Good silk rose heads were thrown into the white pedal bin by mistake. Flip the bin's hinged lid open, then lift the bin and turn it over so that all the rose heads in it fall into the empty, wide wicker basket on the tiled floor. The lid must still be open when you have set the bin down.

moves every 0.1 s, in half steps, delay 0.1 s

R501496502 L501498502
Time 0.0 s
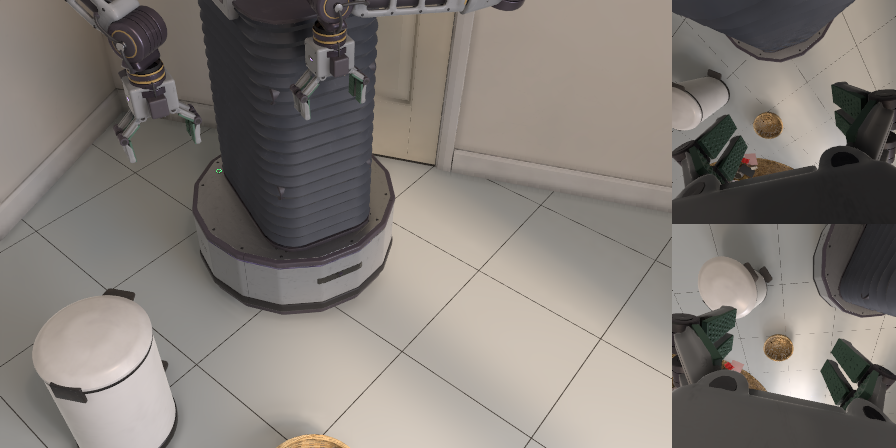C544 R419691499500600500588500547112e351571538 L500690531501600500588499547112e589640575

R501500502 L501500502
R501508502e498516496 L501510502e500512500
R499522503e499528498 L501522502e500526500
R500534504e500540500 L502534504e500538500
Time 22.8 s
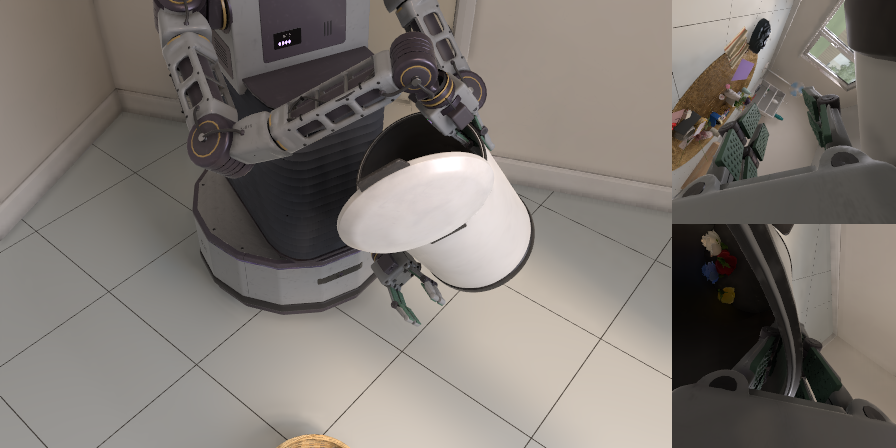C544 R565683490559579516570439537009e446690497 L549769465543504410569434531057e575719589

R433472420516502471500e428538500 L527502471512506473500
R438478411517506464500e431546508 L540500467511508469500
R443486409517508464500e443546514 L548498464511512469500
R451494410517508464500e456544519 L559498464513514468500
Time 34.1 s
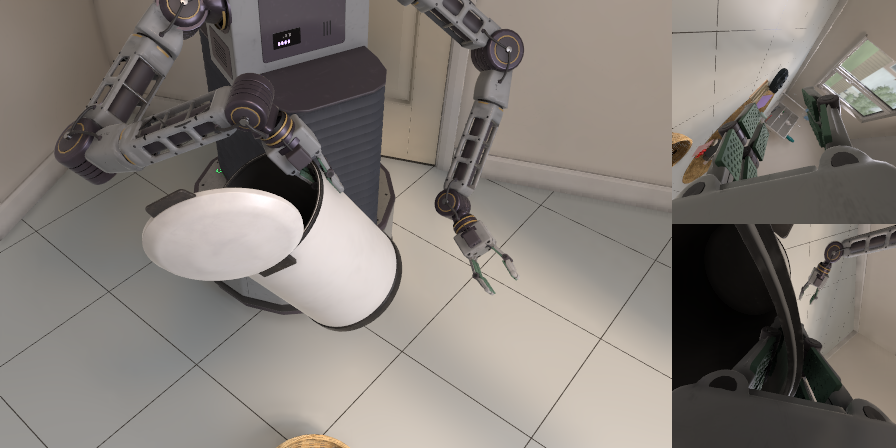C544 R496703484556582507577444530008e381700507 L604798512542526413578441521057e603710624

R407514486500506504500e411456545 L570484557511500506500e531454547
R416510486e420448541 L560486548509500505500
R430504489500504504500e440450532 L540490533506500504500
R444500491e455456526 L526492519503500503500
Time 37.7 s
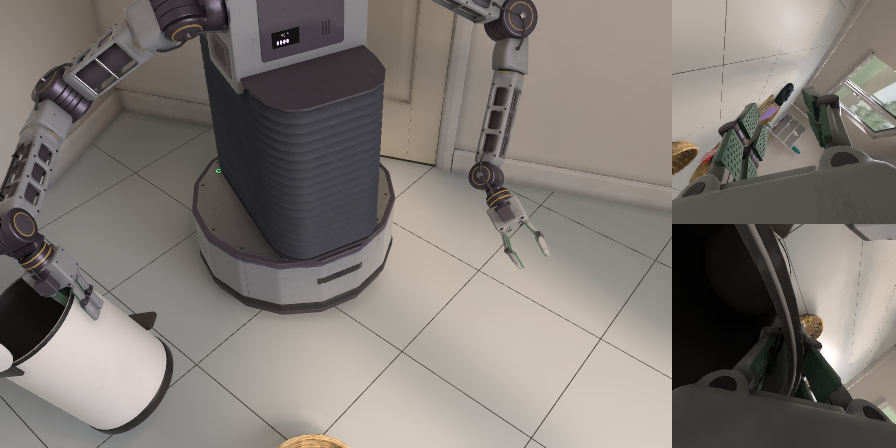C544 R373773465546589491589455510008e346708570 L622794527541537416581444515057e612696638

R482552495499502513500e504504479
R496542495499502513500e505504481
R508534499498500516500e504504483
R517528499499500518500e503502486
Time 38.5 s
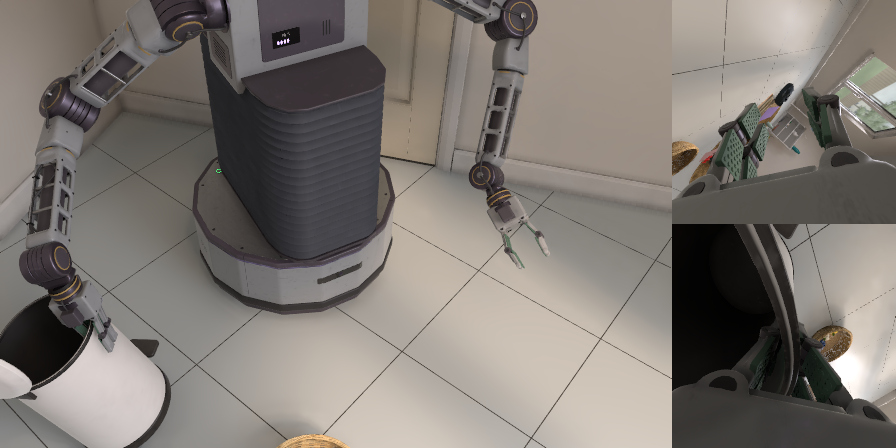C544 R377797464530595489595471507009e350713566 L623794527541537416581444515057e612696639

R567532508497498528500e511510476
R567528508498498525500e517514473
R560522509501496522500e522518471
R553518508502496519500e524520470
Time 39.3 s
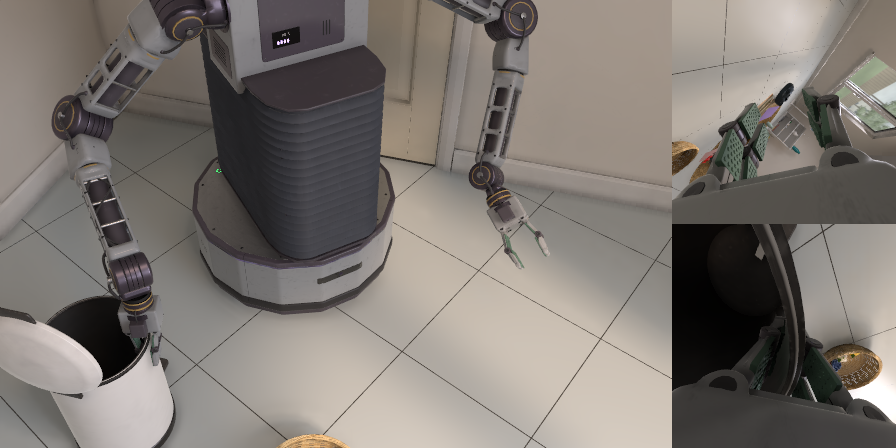C544 R398810465502599485600499507015e357720560 L623794527540537416581444515057e612696638

R499508507504496500536 L498498501
hold
hold
hold
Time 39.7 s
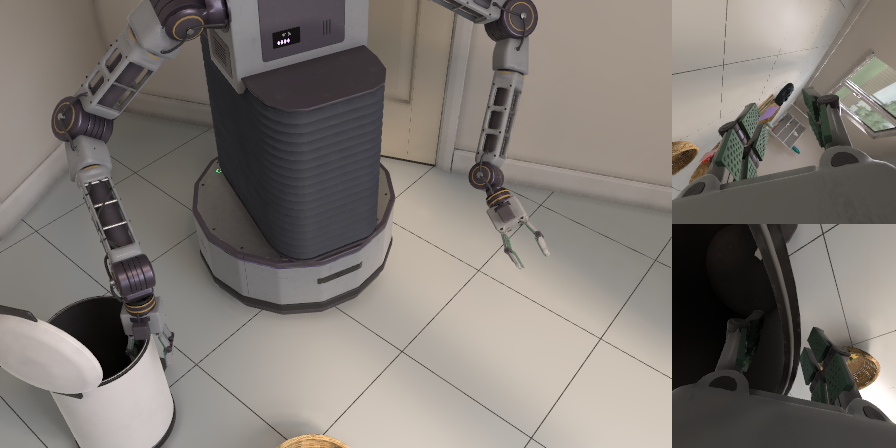C544 R399812465502599486600500509058e357720559 L622794527540537416581444515057e612696639

R501498502
hold
hold
hold
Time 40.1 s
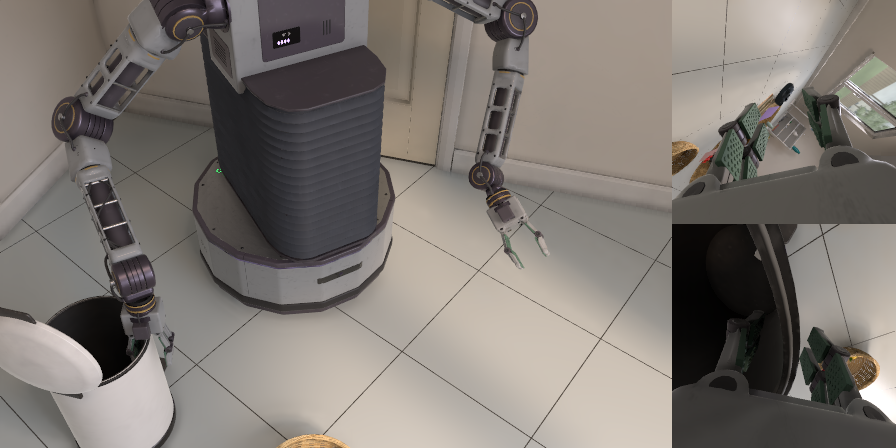C544 R399812466502599487600500509058e357720558 L622794527540537416581444515057e612696639

hold
hold
R501502502 L500498500
R501504502 L502498499
hold
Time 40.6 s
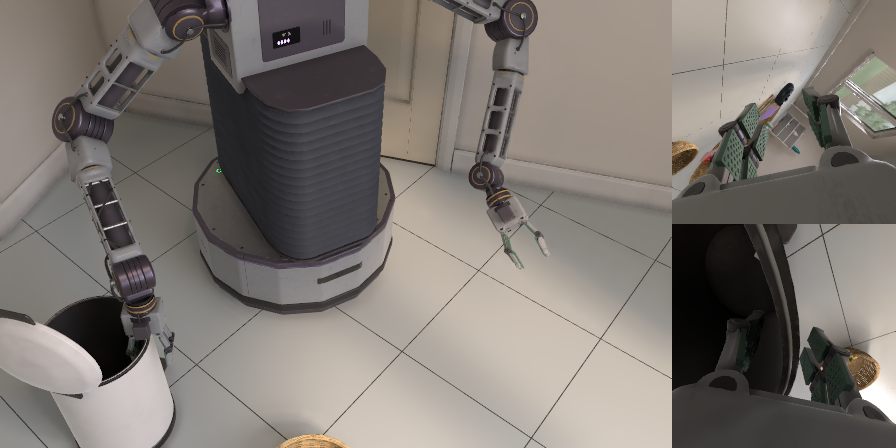C544 R399812466502599487600500509058e357720558 L622794527540537416581444515057e612696638

R500498500
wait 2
R499482503
R500466504
R499444507
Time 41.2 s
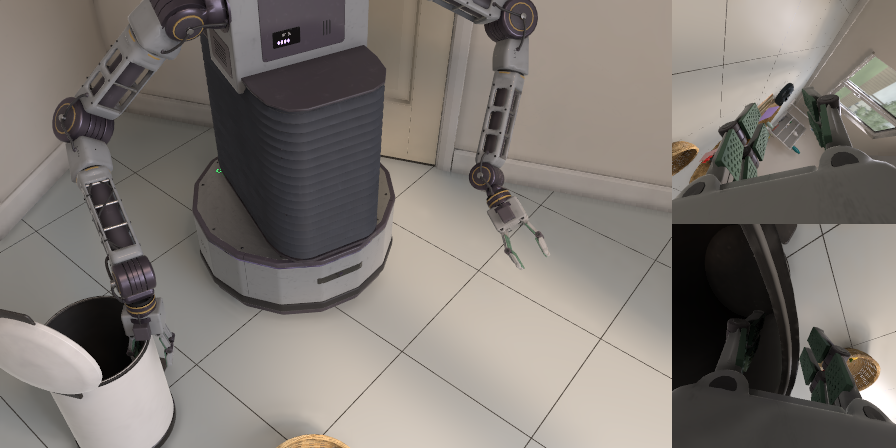C544 R399812466502599487600500509058e357720559 L623794526540537416581444515057e612696638

R498430512
R500416511
R507414512500500500509
R523416512
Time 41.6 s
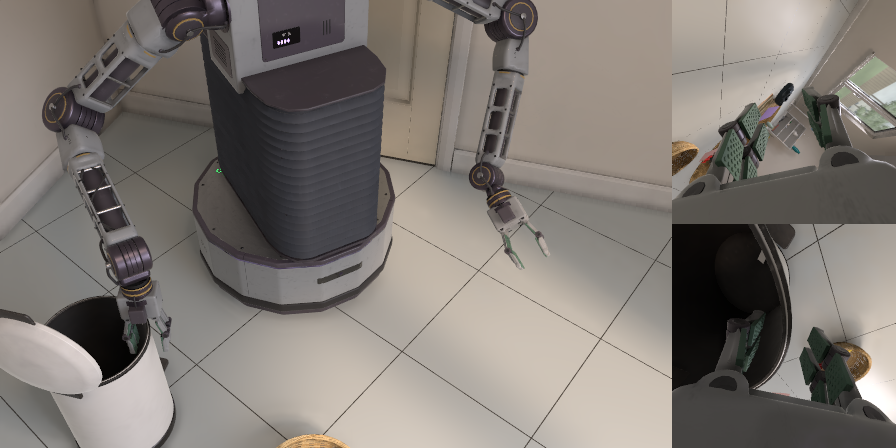C544 R399799468502599486600500509058e352714561 L623794526540537416581444515057e612696638

R541422515501500502521
R562430517
R578436519502500499519
R584442518
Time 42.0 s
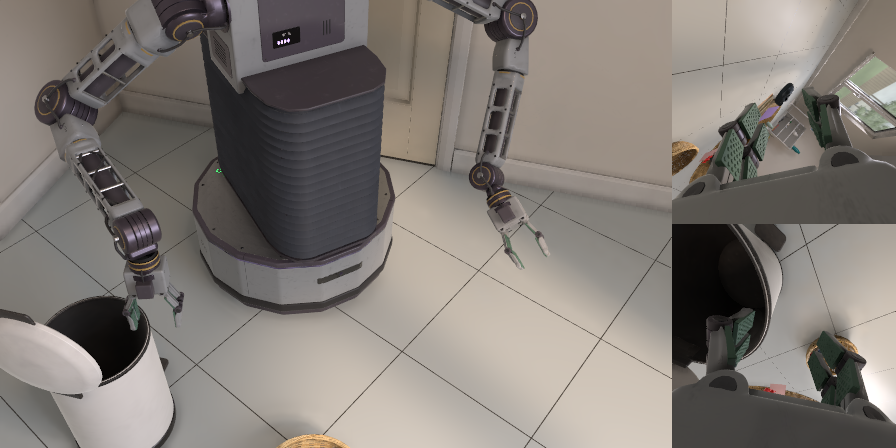C544 R407783471501599486600500509081e350712561 L623794526540537416581444515057e612696638

R579444516500500500511
R562456513
R543470510
R522484506
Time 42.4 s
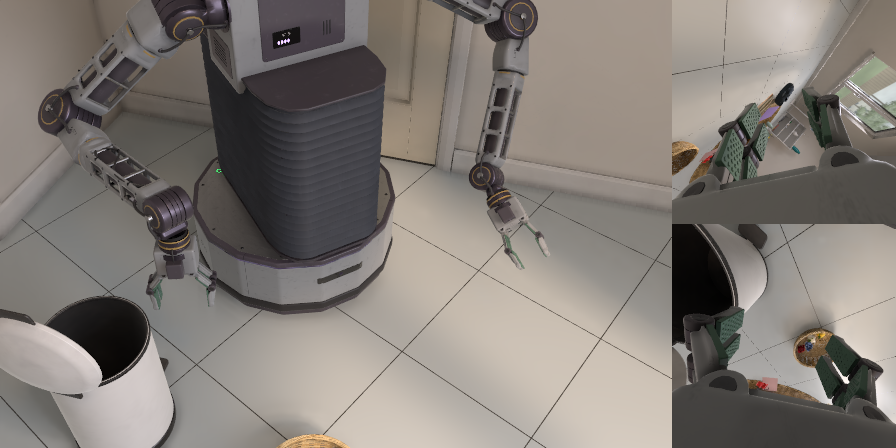C544 R423772474501599486600501509100e353714555 L623794526540537416581444515057e612696638

hold
hold
hold
hold
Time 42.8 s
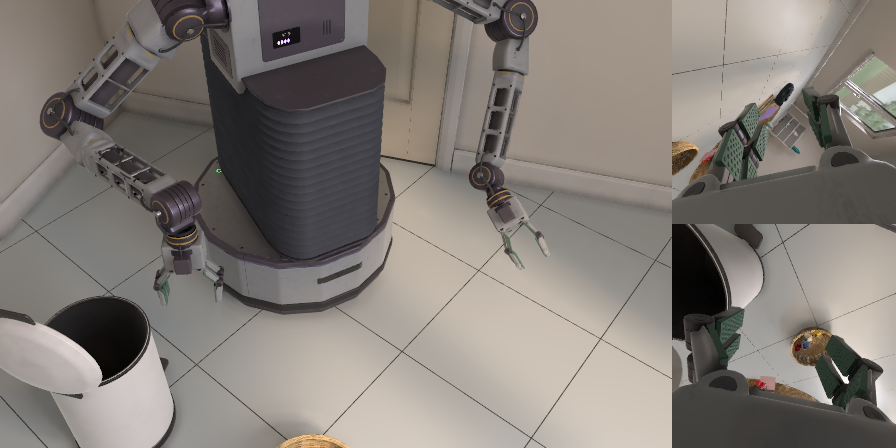C544 R426770474501599486600500509100e354714554 L623794526540537416581444515057e612696638

hold
hold
hold
hold
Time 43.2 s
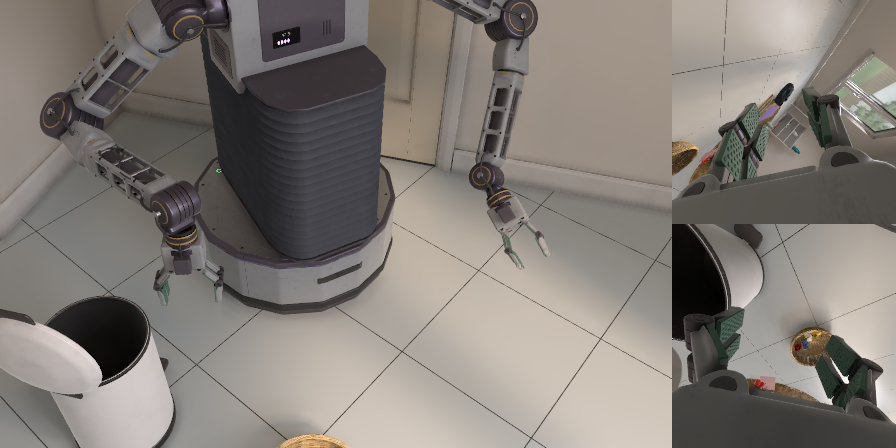C544 R426770474501599487600500509100e354714554 L623794526540537416581444515057e612696638

hold
hold
hold
hold
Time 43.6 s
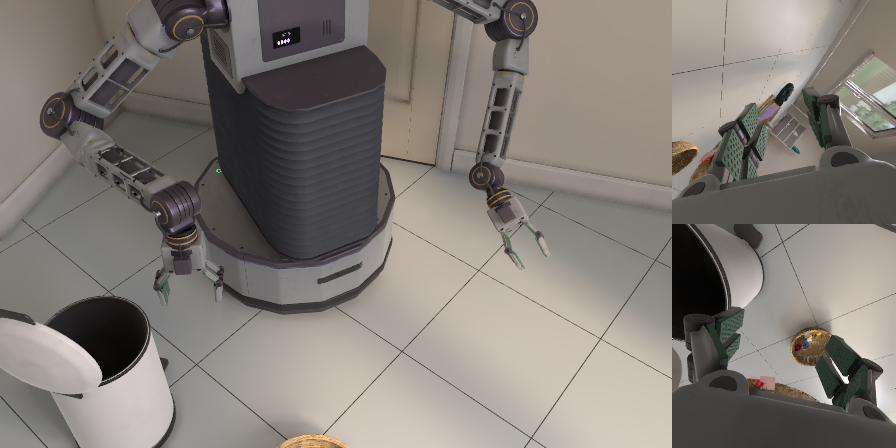C544 R426770474501599487600500509100e354714554 L623794526540537416581444515057e612696638

done
